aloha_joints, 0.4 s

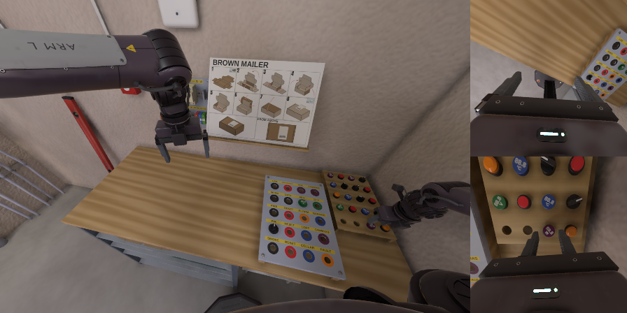R joints 56 99 -94 84 -43 8 -84, 310 -647 93, 17 -5 -98, -30 -96 0, 40. L joints 131 14 -120 86 -75 41 157, 513 66 400, 0 0 -100, 0 -100 0, 110. Torso joints 872. Base. Camera 136 -18 738, 71 -13 -69, -18 -98 0
[2.289, 0.240, -2.089, 1.505, -1.310, 0.711, 2.745, 1.00, 0.984, 1.730, -1.633, 1.460, -0.755, 0.137, -1.467, 0.37, 0.872, 0.000, 0.000, 0.000]

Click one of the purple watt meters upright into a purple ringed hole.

[2.288, 0.237, -2.089, 1.502, -1.310, 0.712, 2.744, 1.00, 0.962, 1.699, -1.657, 1.430, -0.712, 0.145, -1.466, 0.37, 0.872, 0.000, 0.000, 0.000]
